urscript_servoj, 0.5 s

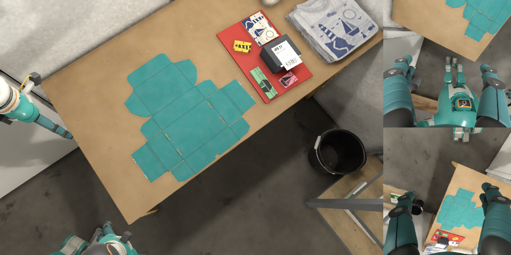R joints 107 71 -46 110 117 -116 -18, 387 -209 361, 0 0 -100, 0 100 0, 126, tips 0 -75 146, 12 74 147, -12 74 147. L joints 131 46 -72 56 -72 115 -46, 539 135 431, 0 0 -100, 0 -100 0, 126, tips 0 75 145, 12 -74 147, -12 -74 147. Torso joints 449. Base. Camera 562 -288 1112, 22 13 -97, 51 -86 0
servoj([1.8695, 1.2464, -0.7972, 1.9235, 2.0338, -2.0266, -0.3073]) # right
rq_move(0) # right
set_thumb([0.000, -0.075, 0.146]) # right
set_index([0.012, 0.074, 0.147]) # right
set_middle([-0.012, 0.074, 0.147]) # right
servoj([2.2780, 0.8080, -1.2631, 0.9852, -1.2546, 2.0158, -0.7966]) # left
rq_move(0) # left
set_thumb([0.000, 0.075, 0.145]) # left
set_index([0.012, -0.074, 0.147]) # left
set_middle([-0.012, -0.074, 0.147]) # left
set_torso([0.449])
set_base([0.000, 0.000, 0.0000])

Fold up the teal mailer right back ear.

servoj([1.8691, 1.2476, -0.7964, 1.9241, 2.0342, -2.0260, -0.3077]) # right
servoj([2.2787, 0.8071, -1.2635, 0.9845, -1.2548, 2.0167, -0.7965]) # left
set_base([0.019, -0.075, 0.0953])
